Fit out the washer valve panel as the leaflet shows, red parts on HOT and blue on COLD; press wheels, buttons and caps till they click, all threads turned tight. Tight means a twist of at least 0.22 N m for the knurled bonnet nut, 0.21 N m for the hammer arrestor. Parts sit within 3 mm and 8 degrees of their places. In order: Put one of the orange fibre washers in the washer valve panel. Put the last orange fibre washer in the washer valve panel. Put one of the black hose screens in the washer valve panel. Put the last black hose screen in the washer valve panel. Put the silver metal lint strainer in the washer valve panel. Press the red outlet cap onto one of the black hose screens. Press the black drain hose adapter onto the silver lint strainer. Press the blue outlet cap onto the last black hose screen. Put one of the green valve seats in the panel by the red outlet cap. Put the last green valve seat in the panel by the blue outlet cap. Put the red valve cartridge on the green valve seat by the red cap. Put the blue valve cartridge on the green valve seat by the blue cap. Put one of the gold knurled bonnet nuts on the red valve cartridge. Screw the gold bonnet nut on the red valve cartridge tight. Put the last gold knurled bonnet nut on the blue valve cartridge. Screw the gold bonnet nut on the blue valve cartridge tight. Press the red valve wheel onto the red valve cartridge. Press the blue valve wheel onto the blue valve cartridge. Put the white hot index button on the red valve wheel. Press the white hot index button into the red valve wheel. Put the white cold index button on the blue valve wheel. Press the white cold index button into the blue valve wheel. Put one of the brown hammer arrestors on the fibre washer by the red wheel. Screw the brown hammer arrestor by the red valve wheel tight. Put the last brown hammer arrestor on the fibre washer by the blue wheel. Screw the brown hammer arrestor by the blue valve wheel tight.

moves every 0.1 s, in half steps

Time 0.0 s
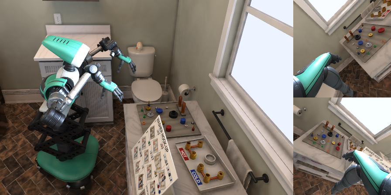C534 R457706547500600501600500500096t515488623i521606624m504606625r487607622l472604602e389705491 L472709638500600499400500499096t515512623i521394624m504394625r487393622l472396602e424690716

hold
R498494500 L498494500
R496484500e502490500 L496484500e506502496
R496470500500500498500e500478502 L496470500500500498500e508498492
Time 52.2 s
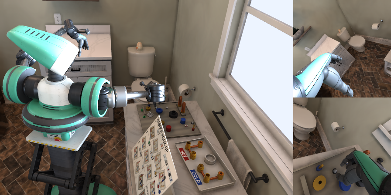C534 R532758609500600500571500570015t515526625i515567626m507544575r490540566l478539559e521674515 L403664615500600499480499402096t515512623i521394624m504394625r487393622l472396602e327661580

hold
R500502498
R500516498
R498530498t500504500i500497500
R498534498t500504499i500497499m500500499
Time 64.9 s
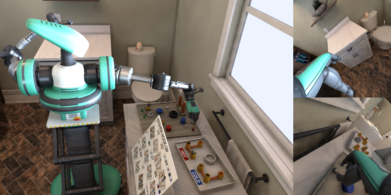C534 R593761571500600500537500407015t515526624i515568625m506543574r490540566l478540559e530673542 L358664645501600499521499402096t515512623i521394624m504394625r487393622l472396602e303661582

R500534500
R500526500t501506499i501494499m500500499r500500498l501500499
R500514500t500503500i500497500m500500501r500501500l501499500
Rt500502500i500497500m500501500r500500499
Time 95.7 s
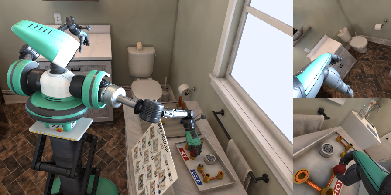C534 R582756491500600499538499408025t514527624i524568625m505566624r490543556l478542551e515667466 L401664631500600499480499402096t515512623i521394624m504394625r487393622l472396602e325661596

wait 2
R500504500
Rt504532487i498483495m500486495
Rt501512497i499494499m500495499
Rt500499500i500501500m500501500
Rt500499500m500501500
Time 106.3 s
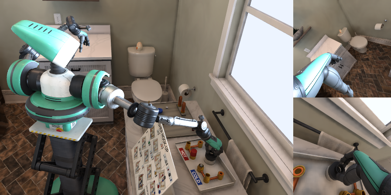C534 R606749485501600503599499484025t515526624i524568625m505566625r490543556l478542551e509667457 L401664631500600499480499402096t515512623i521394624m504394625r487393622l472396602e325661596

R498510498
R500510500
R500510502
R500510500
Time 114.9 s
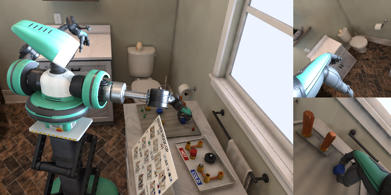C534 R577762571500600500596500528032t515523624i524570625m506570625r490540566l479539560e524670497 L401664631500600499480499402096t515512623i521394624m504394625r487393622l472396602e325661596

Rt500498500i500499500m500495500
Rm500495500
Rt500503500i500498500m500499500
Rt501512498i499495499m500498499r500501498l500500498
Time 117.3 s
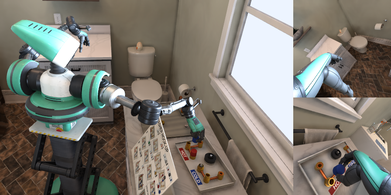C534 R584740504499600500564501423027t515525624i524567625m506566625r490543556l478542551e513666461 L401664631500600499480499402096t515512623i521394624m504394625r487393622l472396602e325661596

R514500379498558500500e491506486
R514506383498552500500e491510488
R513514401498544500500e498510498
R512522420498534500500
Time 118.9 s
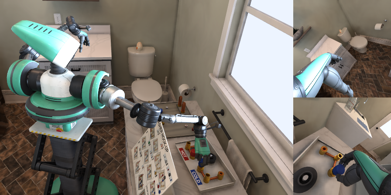C534 R588749468499600500514500401027t515525624i524567625m506566625r490543556l478542551e512669461 L401664631500600499480499402096t515512623i521394624m504394625r487393622l472396602e325661596

R500510500
R500510500
R500510500
R500510500
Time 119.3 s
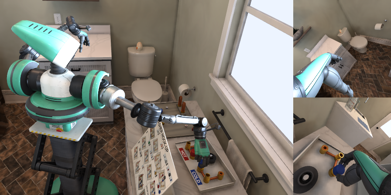C534 R588751468499600500514500401027t515525624i524567625m506566625r490543556l478542551e512670462 L401664631500600499480499402096t515512623i521394624m504394625r487393622l472396602e325661596

R500510500
R500510500
R498510500
R498508500
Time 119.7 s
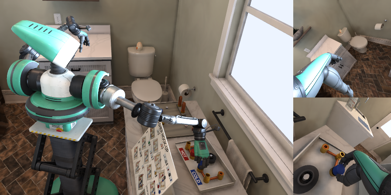C534 R588754468499600500514500401027t515525624i524567625m506566625r490543556l478542551e513670462 L401664631500600499480499402096t515512623i521394624m504394625r487393622l472396602e325661596

hold
hold
Rt501521494i498488497
R500502500t503533488i498482494m500486494r500499501
R500508500t504541482i497477492m500482492
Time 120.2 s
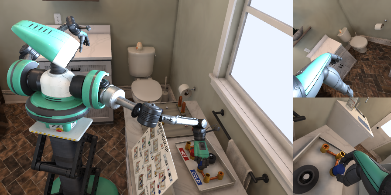C534 R588754468499600500514500401027t515525624i524567625m506566625r490543556l478542551e513670463 L401664631500600499480499402096t515512623i521394624m504394625r487393622l472396602e325661596

R500510500
R500512500t505537484i497478492m500483493r500501499
R500516498t506541481i497476491m499481492
R500520498
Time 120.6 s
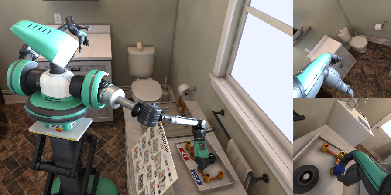C534 R588755468500600500514500401025t514526624i525567625m507566625r490543556l478542551e514671463 L400664631501600499480499402096t515512623i521394624m504394625r487393622l472396602e325661596

R502524500
R502526500t509540481
R502528500t509539482i494478492m500482491
R504530500
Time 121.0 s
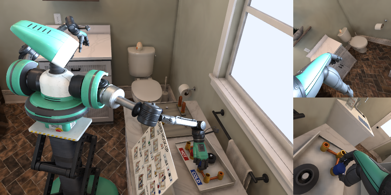C534 R588757467500600500514500401020t508529622i527566625m506562623r490543556l478542551e514671464 L400664631501600499480499402096t515512623i521394624m504394625r487393622l472396602e325661596

hold
R506504498500500500500
hold
hold
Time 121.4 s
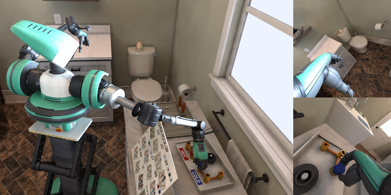C534 R587757467499600499513499401021t508528623i524566625m507562623r490543556l478542551e514671464 L400664631501600499480499402096t515512623i521394624m504394625r487393622l472396602e325661596

R506506500
hold
hold
R504504500500500500500
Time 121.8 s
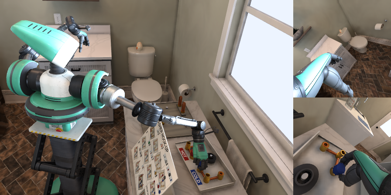C534 R587757467500600499513499401021t508528623i524566625m507562623r490543556l478542551e514671464 L400664631501600499480499402096t515512623i521394624m504394625r487393622l472396602e325661596

hold
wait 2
Rt511535485i497480493m498485493
Rt505517496i499491498m499493498
Rt500499500i500501500m501500500
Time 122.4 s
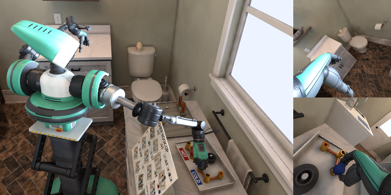C534 R587757467500600499513499401021t507528623i525567625m507562623r490543556l478542551e514671464 L400664631500600499480499402096t515512623i521394624m504394625r487393622l472396602e325661596

Rm501501500
Rt501499500i499502500m501502500
R502502500t501499500i500502500m500503500
Rt501497500i500504500m500504500
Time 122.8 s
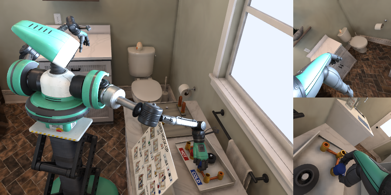C534 R588757467500600499513499401027t507525623i524569625m508565624r490543556l478542551e514671464 L401664631500600499480499402096t515512623i521394624m504394625r487393622l472396602e325661596

Rt505492501i500507500m499510501r500498503l500498504 L500500500
Rt508492501i500505500r500499503l500499503
Rt506495501m499506501r500498507l501498506
Rt503499501r500499503l501500503
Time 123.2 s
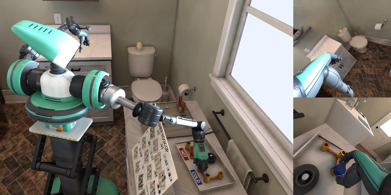C534 R588757467500600499513499401042t514518624i524575625m507574625r490541561l478540556e514671464 L401664631500600499480499402096t515512623i521394624m504394625r487393622l472396602e325661596

Rl500500503
Rt501501500m500501501r500500502l500500502
Rt501501500r500500503
hold
Rt500501500i499499500m500499500r500499503l501499502
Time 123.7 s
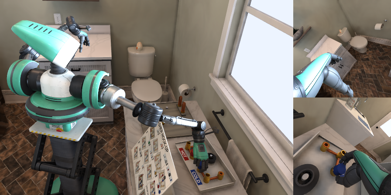C534 R588757467500600499513499401041t515519624i524575625m507575626r490541564l478540558e514671464 L401664631500600499480499402096t515512623i521394624m504394625r487393622l472396602e325661596

R498484502t500505500i499495500m500494500
R496460504502498500500
R479446525500488500500t500505500i500495500m500495500
R455446556500476500500t501506499m500497499l500500499
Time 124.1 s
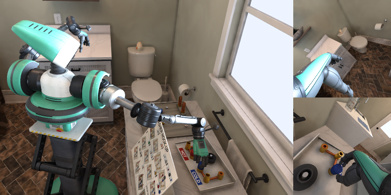C534 R586750470500600499517500401032t515523624i523570625m507569626r490540566l479539560e511668460 L401664631500600499480499402096t515512623i521394624m504394625r487393622l472396602e325661596

R440458581500468500500t501509498i500495499m499496498r500501498l500501498
R435474595500464502500t501509498i500495499m499495498r500500497l500500498
R435486603500460502500t500498501i500501500m500501501r500500501l500500501e492494492
R435494605500458502500i500502501r500500502e498500498
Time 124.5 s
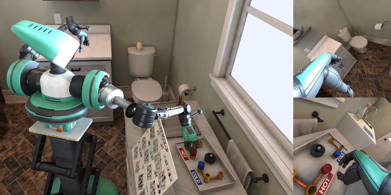C534 R573744489500600499543499410019t516531623i523565625m506565624r490540564l479539558e507665455 L401664631500600499480499402096t515512623i521394624m504394625r487393622l472396602e325661596

R437498603502456502500e504500504
R437498603502456502500m500501500
R437500603502456500500
R437500603502454500500
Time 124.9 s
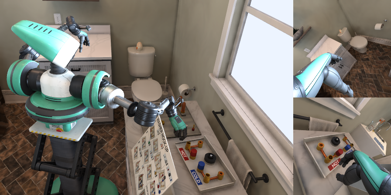C534 R559743512500600499570499429028t515526625i523568626m506568625r490540566l479539560e510664458 L401664631500600499480499402096t515512623i521394624m504394625r487393622l472396602e325661596

R437502603500454502500
R437504603500454502500
R437506603502454500500e528512547
R437508601502456500500
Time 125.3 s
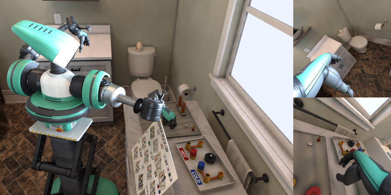C534 R545744535500600499590499457028t515526625i523568626m506568625r490540566l479539560e516665467 L401664631500600499480499402096t515512623i521394624m504394625r487393622l472396602e325661596

R435508599500456502500
R435510599500456502500
R433514599502458500500
R431518597502460500500
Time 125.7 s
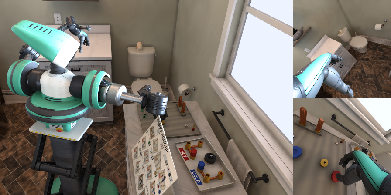C534 R531747557500600499599500489028t515526625i523568626m506568625r490540566l479539560e522667483 L401664631500600499480499402096t515512623i521394624m504394625r487393622l472396602e325661596

R431524593502462500500
R432528587502464500500
R434534575500470500500
R443538557500480502500
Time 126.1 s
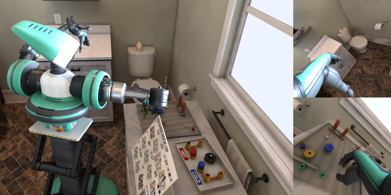C534 R516753576500600499599500515028t515526625i523568626m506568625r490540566l479539560e525671502 L401664631500600499480499402096t515512623i521394624m504394625r487393622l472396602e325661596

R460536538502490502500e495512560
R477534521502496500500e496506542
R490520510
R498508502
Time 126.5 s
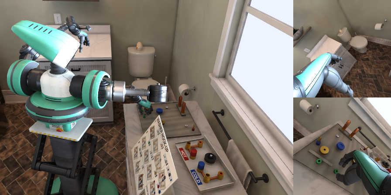C534 R510760582500600500598500520028t515526625i523568626m506568625r490540566l479539560e524673512 L401664631500600499480499402096t515512623i521394624m504394625r487393622l472396602e325661596

hold
hold
R498512498
R496524498t500503500i500497500m500497500
